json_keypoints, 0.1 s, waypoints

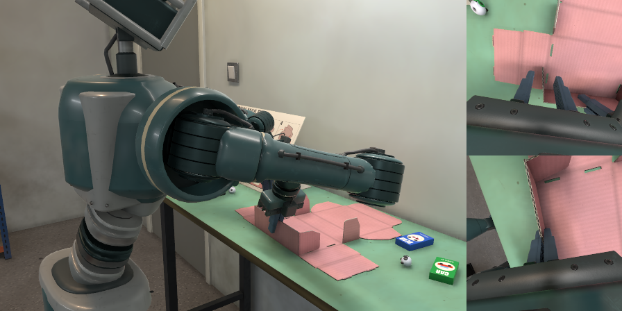R 412 16 36, 6 37 -93, 99 -12 1, 2. L 482 116 93, 18 0 -98, -19 -98 -4, 35. Base. Camera -277 -779 504, 56 79 -25, 82 -58 -1
{"right": {"points": [405.5, -28.8, 147.2, 401.1, 17.2, 35.8, 423.3, 14.5, 36.1]}, "left": {"points": [460.0, 115.7, 211.1, 476.2, 88.5, 92.1, 487.0, 142.8, 94.1]}, "base": [0.0, 0.0, 0.000]}

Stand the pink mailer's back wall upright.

{"right": {"points": [406.8, -30.0, 143.7, 400.5, 15.5, 32.4, 420.5, 14.1, 32.6]}, "left": {"points": [479.6, 116.9, 217.4, 475.4, 74.5, 96.4, 516.2, 155.7, 100.7]}, "base": [-0.5, 0.1, 0.000]}
